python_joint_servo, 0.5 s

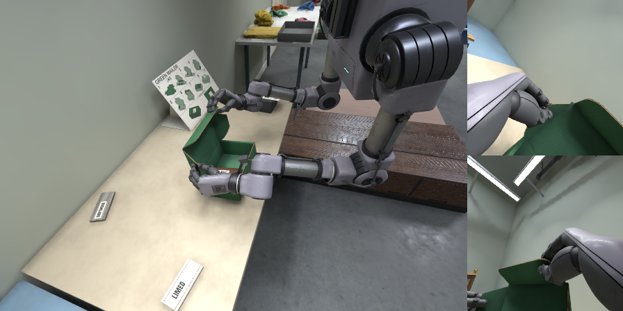R joints -11 5 118 113 -35 -66, 471 -70 264, 55 82 -17, 45 -12 88, 0, tips 16 41 123, 21 53 125, 5 51 125, -11 49 122, -28 48 109. L joints -12 -8 115 38 -26 40, 517 141 185, 60 -79 -12, -79 -61 0, 0, tips 15 -41 124, 21 -54 125, 5 -52 125, -11 -50 120, -28 -49 109. Torso joints 494. Base. Camera 335 651 714, 8 -72 -68, -100 -4 -7
right.servo_j([-0.184, 0.094, 2.051, 1.967, -0.613, -1.144])
right.gripper.move(0.000)
right.move_thumb(0.016, 0.041, 0.123)
right.move_index(0.021, 0.053, 0.125)
right.move_middle(0.005, 0.051, 0.125)
right.move_ring(-0.011, 0.049, 0.122)
right.move_little(-0.028, 0.048, 0.109)
left.servo_j([-0.204, -0.139, 2.009, 0.670, -0.461, 0.707])
left.gripper.move(0.000)
left.move_thumb(0.015, -0.041, 0.124)
left.move_index(0.021, -0.054, 0.125)
left.move_middle(0.005, -0.052, 0.125)
left.move_ring(-0.011, -0.050, 0.120)
left.move_little(-0.028, -0.049, 0.109)
torso.move(0.494)
base.move(0.000, 0.000, 0.000)

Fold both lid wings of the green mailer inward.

right.servo_j([-0.272, 0.065, 2.118, 1.969, -0.599, -1.186])
right.move_thumb(0.020, 0.072, 0.106)
right.move_index(0.019, 0.034, 0.115)
right.move_middle(0.005, 0.040, 0.119)
right.move_ring(-0.010, 0.042, 0.118)
right.move_little(-0.028, 0.046, 0.109)
left.servo_j([-0.262, -0.145, 2.051, 0.736, -0.455, 0.657])
left.move_thumb(0.020, -0.075, 0.106)
left.move_index(0.019, -0.033, 0.115)
left.move_middle(0.005, -0.042, 0.120)
left.move_ring(-0.011, -0.047, 0.119)
left.move_little(-0.029, -0.050, 0.109)
